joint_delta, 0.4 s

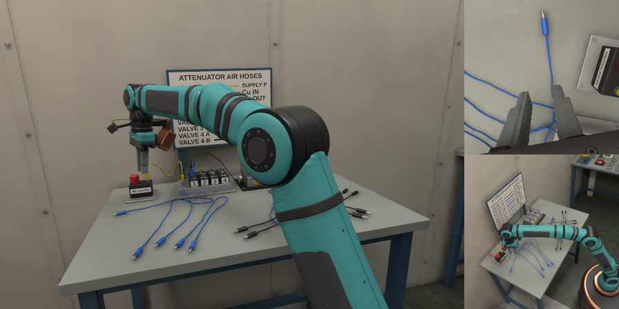R joints -25 22 65 5 92 95, 792 359 147, -2 9 -100, 94 34 1, 24. Camera -80 308 380, 93 -27 -24, -29 -96 -4

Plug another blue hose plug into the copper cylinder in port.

R502492552675383648500
